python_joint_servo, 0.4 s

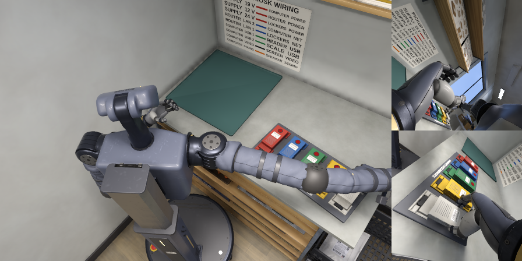R joints 89 109 -116 33 142 -100 -129, 75 -753 48, 0 0 -100, 65 76 0, 51, tips 14 14 124, 24 80 125, 6 81 125, -10 43 56, -22 42 51. L joints -6 12 -22 137 110 -45 19, 268 -23 281, -52 -77 38, -85 41 -34, 52, tips 15 -14 124, 21 -80 125, 4 -80 125, -12 -81 122, -27 -83 109. Torso joints 617. Base. Camera -436 -342 1154, 57 18 -80, 10 -98 -15
right.servo_j([1.548, 1.908, -2.022, 0.583, 2.482, -1.737, -2.256])
right.gripper.move(0.051)
right.move_thumb(0.014, 0.014, 0.124)
right.move_index(0.024, 0.080, 0.125)
right.move_middle(0.006, 0.081, 0.125)
right.move_ring(-0.010, 0.043, 0.056)
right.move_little(-0.022, 0.042, 0.051)
left.servo_j([-0.111, 0.214, -0.379, 2.391, 1.926, -0.782, 0.332])
left.gripper.move(0.052)
left.move_thumb(0.015, -0.014, 0.124)
left.move_index(0.021, -0.080, 0.125)
left.move_middle(0.004, -0.080, 0.125)
left.move_ring(-0.012, -0.081, 0.122)
left.move_little(-0.027, -0.083, 0.109)
torso.move(0.617)
base.move(0.000, 0.000, 0.000)

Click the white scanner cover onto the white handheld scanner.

right.servo_j([1.803, 1.862, -2.252, 0.456, 2.440, -1.757, -2.308])
right.gripper.move(0.037)
right.move_thumb(0.018, 0.061, 0.107)
right.move_index(0.022, 0.055, 0.119)
right.move_middle(0.005, 0.058, 0.118)
right.move_little(-0.021, 0.041, 0.052)
left.servo_j([-0.118, 0.212, -0.377, 2.385, 1.933, -0.789, 0.319])
left.move_thumb(0.015, -0.013, 0.124)
left.move_ring(-0.012, -0.080, 0.122)
left.move_little(-0.028, -0.084, 0.110)
torso.move(0.620)
